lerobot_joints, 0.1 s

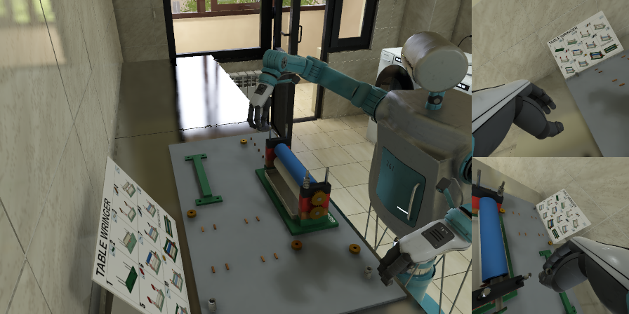R joints 126 66 -92 105 102 -71 5, 514 -281 214, 1 0 -100, 81 59 0, 9, tips 16 34 124, 21 58 125, 4 58 125. L joints 125 95 -91 131 78 -70 54, 451 370 183, 18 -21 -96, -97 -21 -13, 29, tips 15 -25 125, 21 -69 125, 4 -69 125. Torso joints 238. Base. Camera 850 747 713, -20 -84 -50, -97 25 -2
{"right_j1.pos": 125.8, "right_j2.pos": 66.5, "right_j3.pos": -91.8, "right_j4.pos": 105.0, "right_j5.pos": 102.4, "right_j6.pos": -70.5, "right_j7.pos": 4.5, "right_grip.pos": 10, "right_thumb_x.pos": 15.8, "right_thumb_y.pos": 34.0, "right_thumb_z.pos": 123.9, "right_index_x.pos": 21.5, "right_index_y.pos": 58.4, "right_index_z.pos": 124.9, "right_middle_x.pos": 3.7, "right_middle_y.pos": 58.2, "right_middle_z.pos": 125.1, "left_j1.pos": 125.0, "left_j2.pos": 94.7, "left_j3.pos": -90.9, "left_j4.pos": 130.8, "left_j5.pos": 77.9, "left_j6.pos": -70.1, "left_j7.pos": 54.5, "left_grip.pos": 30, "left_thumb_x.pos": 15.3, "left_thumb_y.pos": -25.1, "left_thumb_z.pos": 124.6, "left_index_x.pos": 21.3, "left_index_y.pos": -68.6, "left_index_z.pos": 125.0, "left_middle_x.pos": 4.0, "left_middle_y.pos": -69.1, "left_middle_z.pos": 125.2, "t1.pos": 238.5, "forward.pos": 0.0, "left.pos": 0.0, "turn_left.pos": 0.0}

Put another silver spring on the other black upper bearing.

{"right_j1.pos": 132.2, "right_j2.pos": 67.4, "right_j3.pos": -92.7, "right_j4.pos": 107.8, "right_j5.pos": 103.1, "right_j6.pos": -74.9, "right_j7.pos": 11.8, "right_grip.pos": 0, "right_thumb_x.pos": 16.4, "right_thumb_y.pos": 41.8, "right_thumb_z.pos": 121.6, "right_index_x.pos": 20.9, "right_index_y.pos": 53.0, "right_index_z.pos": 123.2, "right_middle_x.pos": 4.3, "right_middle_y.pos": 54.8, "right_middle_z.pos": 124.2, "left_j1.pos": 124.9, "left_j2.pos": 94.6, "left_j3.pos": -91.0, "left_j4.pos": 130.7, "left_j5.pos": 77.7, "left_j6.pos": -70.0, "left_j7.pos": 54.6, "left_grip.pos": 30, "left_thumb_x.pos": 15.5, "left_thumb_y.pos": -25.2, "left_thumb_z.pos": 124.6, "left_index_x.pos": 21.3, "left_index_y.pos": -68.7, "left_index_z.pos": 124.9, "left_middle_x.pos": 4.0, "left_middle_y.pos": -69.1, "left_middle_z.pos": 125.2, "t1.pos": 239.0, "forward.pos": -0.1, "left.pos": 0.0, "turn_left.pos": 0.0}
